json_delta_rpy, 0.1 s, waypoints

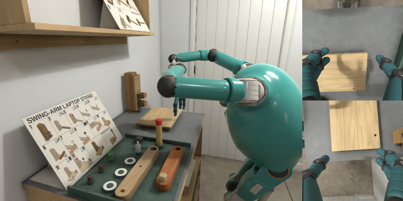R 566 -167 169, -5 40 -91, 99 10 -1, 104, tips 0 -61 145, 12 60 147, -12 60 147. L 400 104 124, 1 0 -100, -2 100 0, 103, tips 0 61 145, 12 -59 147, -12 -59 147. Base. Camera 39 1124 510, 45 -85 -29, -89 -46 -3

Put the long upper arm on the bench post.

{"right": {"position": {"x": 11.9, "y": -9.1, "z": -13.9}, "rotation": {"roll": 1.0, "pitch": 0.1, "yaw": -3.5}, "grip": 0.83, "thumb": {"thumb_x": 0.0, "thumb_y": 0.5, "thumb_z": 0.1}, "index": {"index_x": 0.0, "index_y": 0.3, "index_z": -0.1}, "middle": {"middle_x": 0.0, "middle_y": 0.3, "middle_z": -0.1}}, "left": {"position": {"x": -1.0, "y": -0.1, "z": -2.0}, "thumb": {"thumb_x": 0.0, "thumb_y": 0.5, "thumb_z": 0.3}, "index": {"index_x": 0.0, "index_y": -0.4, "index_z": -0.1}, "middle": {"middle_x": 0.0, "middle_y": -0.4, "middle_z": -0.1}}, "base": {"forward": -0.2, "left": 0.0, "turn_left": 0.0}}
